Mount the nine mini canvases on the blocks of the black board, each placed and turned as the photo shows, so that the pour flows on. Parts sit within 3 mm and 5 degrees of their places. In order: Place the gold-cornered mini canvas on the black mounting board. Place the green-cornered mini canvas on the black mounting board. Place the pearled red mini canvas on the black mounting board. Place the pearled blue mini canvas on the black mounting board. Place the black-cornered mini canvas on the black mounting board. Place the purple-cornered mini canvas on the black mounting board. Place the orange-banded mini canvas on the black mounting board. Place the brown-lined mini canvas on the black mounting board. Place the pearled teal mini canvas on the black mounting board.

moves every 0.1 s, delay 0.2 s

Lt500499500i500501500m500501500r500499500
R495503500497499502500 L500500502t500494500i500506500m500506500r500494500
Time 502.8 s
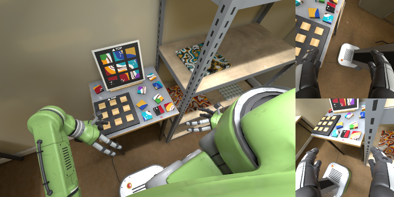C557 R559664320432564537566531569126t518426647i518574647m482574647r482426647e535621258 L455647292549587507555476420126t518574647i518426647m482426647r482574647e448614217 E479558

R489507501493497506500 L500501507501501500500t500488500i500512500m500512500r500488500
R484516500489493506500 L500503513502502501500t500489500i500512500m500512500r500488500
R480526498485489505500 L501504518502503501500t500491500i500511500m500511500r500489500e494508516
R477534494482486502500 L501504521502503501500t500494500i500511500m500511500r500489500e494509520
R475537489480484499500 L501504523502503502500t500495500i500511500m500511500r500489500
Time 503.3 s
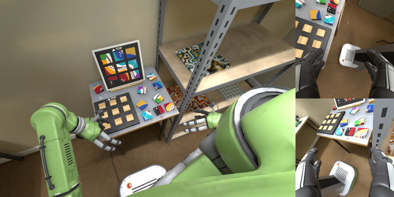C557 R553669320425562523558544569126t518426647i518574647m482574647r482426647e538621259 L455648296548587507553478418108t518562647i518438647m482438647r482562647e447615220 E479558

R473537482481482498500e509497514 L500505523503503502500t500495500i500511500m500511500r500489500
R472536476482480497500 L500504523503504501500t500493500i500511500m500511500r500489500
R472534471483479497500 L500504522503504501500t500492500i500510500m500510500r500490500
R471532466483479497500 L501505523503503501500t500491500i500505500m500505500r500495500
R473530461484479496500e496503507 L501505523503503501500t500491500i500504500m500504500r500496500
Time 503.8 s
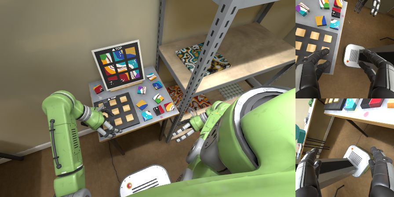C557 R538689309427563473536568564126t518426647i518574647m482574647r482426647e543621266 L455651309547588507548482414082t518553647i518454647m482454647r482546647e443618231 E479558

R476528457486479496500e495503505 L500504523504503501500t500499500i500501500m500501500r500499500
R481525455487479496500 L500504522504503501500t500492499i500519497m500519497r500481497
R485523451487479496500 L501504522503504502500t500500499i500501500m500501500r500499500
R493521450489478496500 L501503522503504502500t500496500
R504522451492476496500 L501505522503503501500
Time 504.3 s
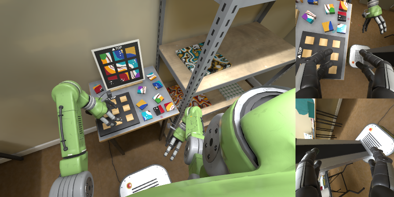C557 R526704285452553430517584552126t518426647i518574647m482574647r482426647e541624270 L456653322545589509542487410060t518542647i518466646m482466646r482534646e442620243 E479558

R514522454495475496500 L501505523504503501500
R521521457496474496500 L501504523504503501500
R527519461497472497500 L501504522503503501500
R531518464497471497500e498506491 L500504523503503501500e499499510
R535516469497472497500 L501504523504504501500
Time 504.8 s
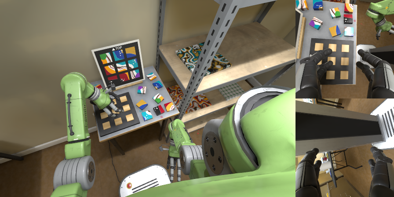C557 R533716259495544410500590544126t518426647i518574647m482574647r482426647e538630266 L457656335544589510536493407064t518540647i518460647m482460647r482540647e441621254 E479558

R538514473497472498500 L501504523503504501500
R536511479497474499500 L501504521503503501500
R532509484497477499500 L501503517503502501500
R526507489498482499500 L500502513502502500500
R518504494499488500500 L500501509502501500500
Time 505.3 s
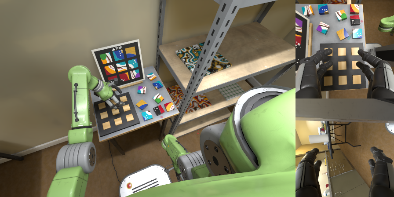C557 R554724245542538417483593533126t518426647i518574647m482574647r482426647e538633260 L457659348544589512530498404064t518540647i518460647m482460647r482540647e440619265 E479558

R510502497500493500500 L500501504
L500500501
hold
R500500499
hold
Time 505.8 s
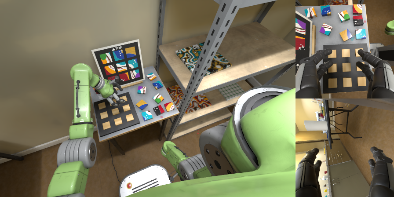C557 R561726242555536425478593529126t518426647i518574647m482574647r482426647e539635257 L457660352544589513528500404064t518540647i518460647m482460647r482540647e440618269 E479558

hold
hold
L500498498
hold
L500499498
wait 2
B500501499
B503504492
B509509479
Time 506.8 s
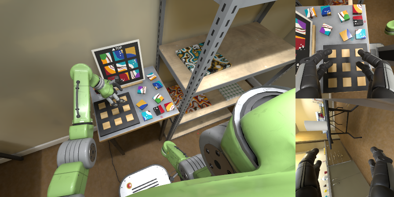C557 R561726242555536425478593529126t518426647i518574647m482574647r482426647e539635256 L457659352544589513528500404064t518540647i518460647m482460647r482540647e440618269 E479558

B515515465
B519521453
B523526443
B527529435
B530531430
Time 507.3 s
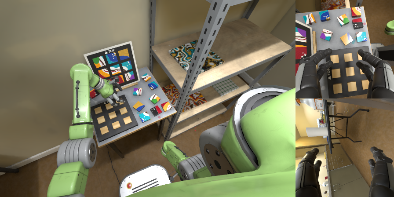C557 R560726243555536425478593529126t518426647i518574647m482574647r482426647e537635257 L456659352543589513528500404064t518540647i518460647m482460647r482540647e438618269 E479558

B531531427
B531531427
B529530430
B527528437
B523524445
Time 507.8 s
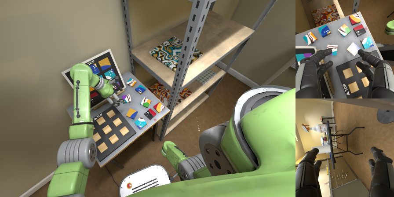C557 R561726243555536425478593529126t518426647i518574647m482574647r482426647e539635257 L457659352544589513528500404064t518540647i518460647m482460647r482540647e440618269 E479558

B519520454
B513514467
B508509481
B502504492
B497503493
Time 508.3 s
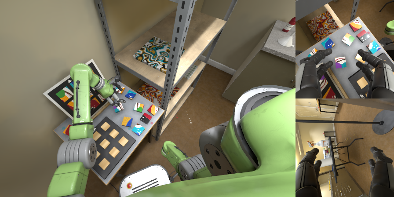C557 R562726242555536425479593529126t518426647i518574647m482574647r482426647e540635256 L458659351544589513528500404064t518540647i518460647m482460647r482540647e441618268 E479558

B493505486
B490510476
B487514468
B484518459
B481522451
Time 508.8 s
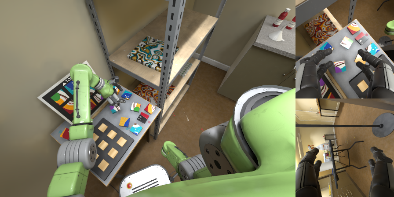C557 R561726242555536425478593529126t518426647i518574647m482574647r482426647e538635255 L457659351543589513528500404064t518540647i518460647m482460647r482540647e439618268 E479558

B479525444
B477527438
B474530433
B472532429
B472533425
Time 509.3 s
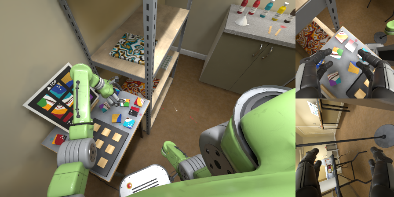C557 R561726242555536425478593529126t518426647i518574647m482574647r482426647e539635256 L457659352544589513528500404064t518540647i518460647m482460647r482540647e439618268 E479558

B471535422
B470536420
B470536420
B470536420
B470535422
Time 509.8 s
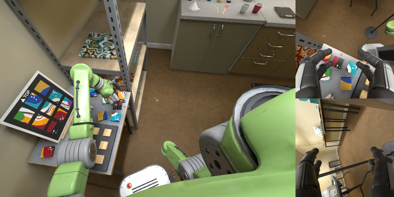C557 R561726243555536425478593529126t518426647i518574647m482574647r482426647e538635257 L457659352543589513528500404064t518540647i518460647m482460647r482540647e439618269 E479558

B472533426
B473531429
B475530433
B477527439
B479524445
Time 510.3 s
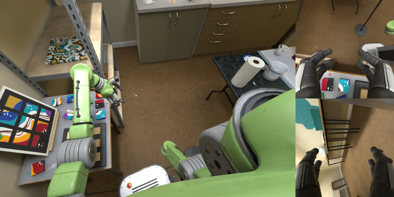C557 R561726243555536425478593529126t518426647i518574647m482574647r482426647e539635257 L457659352543589513528500404064t518540647i518460647m482460647r482540647e439618269 E479558

B481520452
B484517460
B488514469
B491510478
B494505486
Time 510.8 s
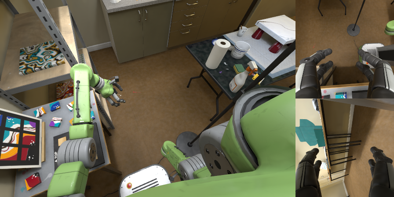C557 R561726243555536425478593529126t518426647i518574647m482574647r482426647e539635257 L457659352544589513528500404064t518540647i518460647m482460647r482540647e440618269 E479558

hold
hold
hold
hold
hold
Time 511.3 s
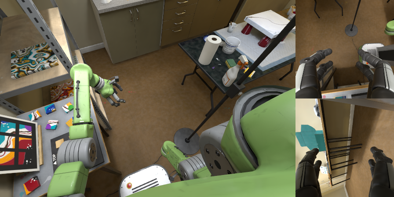C557 R561726243555536425478593529126t518426647i518574647m482574647r482426647e539635257 L457659352544589513528500404064t518540647i518460647m482460647r482540647e440618269 E479558

hold
E503500
E521497
E551492
E584486
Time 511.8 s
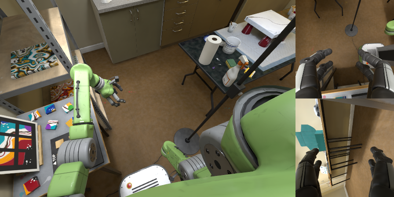C557 R561726242555536425478593529126t518426647i518574647m482574647r482426647e539635257 L458659352544589513528500404064t518540647i518460647m482460647r482540647e440618269 E479558

E609482
E617480
E608482
E581487
hold
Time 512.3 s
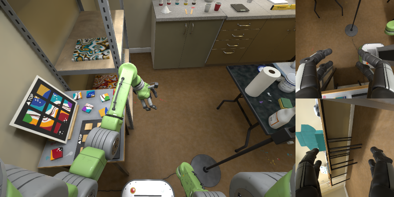C553 R560727213518536409492593535126t518426647i518574647m482574647r482426647e546636235 L512661356545589493485500401064t518540647i518460647m482460647r482540647e461620288 E504554

hold
hold
hold
hold
hold
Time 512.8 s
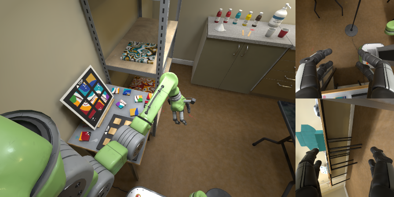C551 R553728195492536407503593536126t518426647i518574647m482574647r482426647e545637220 L546662346541589481458500409064t518540647i518460647m482460647r482540647e479621294 E520551

hold
L491501503500498500500
L481503508500496500500
L472505513500493500500
L464506517500491500500
L459507519500490500500
L457508520500490500500
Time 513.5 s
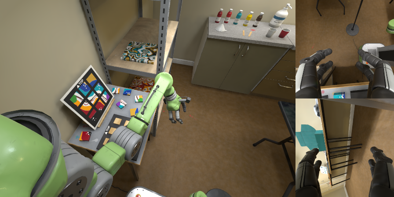C550 R553728195492536407503593536126t518426647i518574647m482574647r482426647e545637220 L539663349542589483464500407064t518540647i518460647m482460647r482540647e475622294 E520551

L456509520500490500500
L456508521501489500500
L456508521501489501500
L456508520500489501500
L456508520500489500500e486504505
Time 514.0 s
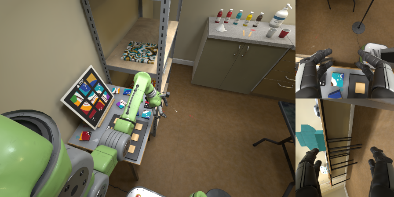C551 R553728195492536407503593536126t518426647i518574647m482574647r482426647e546637220 L516668361545589492483500401064t518540647i518460647m482460647r482540647e465624293 E520551

L457508521501489500500e486504506
L457508521501489501500e486503507
L458508519500490501500
L462506518500491500500
L468505515501492500500
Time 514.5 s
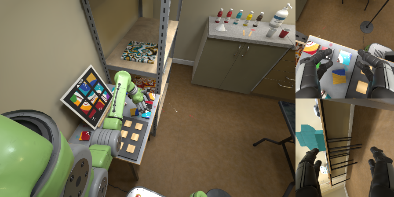C551 R553727195492536407503593536126t518426647i518574647m482574647r482426647e545637219 L492672374546589502504500400064t518540647i518460647m482460647r482540647e457625296 E520551

L477504510501494501500
L485502506500496501500
L493500502
hold
hold
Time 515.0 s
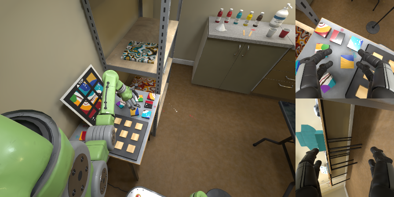C551 R553727195492536407503593536126t518426647i518574647m482574647r482426647e546636219 L477675381545589507517500401064t518540647i518460647m482460647r482540647e452624300 E520551

hold
hold
hold
L501499499
hold
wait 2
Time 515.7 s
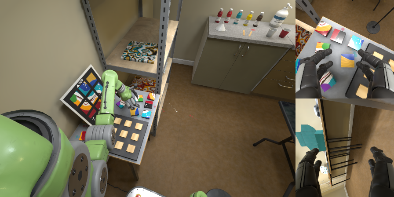C551 R553727195492536407503593536126t518426647i518574647m482574647r482426647e546636219 L477675382545589507517500401064t518540647i518460647m482460647r482540647e452624300 E520551

L502513495501499500500
L503526491
L502525490500499500500
L501515494
L501507496
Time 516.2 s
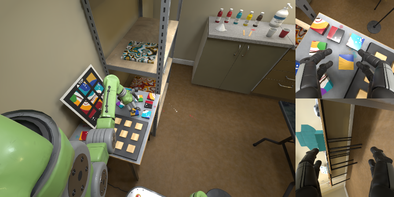C551 R553727195492536407503593536126t518426647i518574647m482574647r482426647e545636219 L477682379545589508518500402064t518540647i518460647m482460647r482540647e452627298 E520551

hold
hold
L499512498i500501500m500501500r500499500
L499523497500501500500t500495499i500507499m500507499r500493499
L499521497t500498500i500501500m500501500r500499500
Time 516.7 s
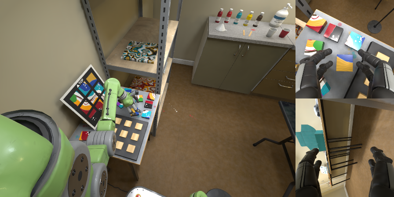C551 R553727195492536407503593536126t518426647i518574647m482574647r482426647e545636219 L478685378545589509518500402064t518540647i518460647m482460647r482540647e453628296 E520551

L499513499t500494499i500508499m500508499r500492499
L500508499t500501500i500498500m500498500r500502500
L500504499
Lm500496500r500504500
Lm500496501r500504501
